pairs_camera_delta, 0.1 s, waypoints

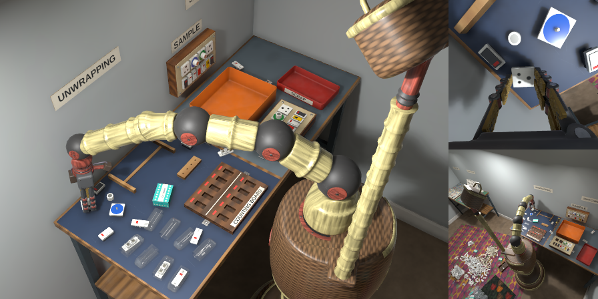R -485 182 1756, -10 69 72, 36 70 -62, 47. Base. Camera 1474, 0 -66 -75

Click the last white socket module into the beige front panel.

position x=+3 y=-25 z=-25 rotation rx=-0.1 ry=-0.4 rz=-0.1 grip=-9 | base forward=+0 left=+1 turn_left=+0.0
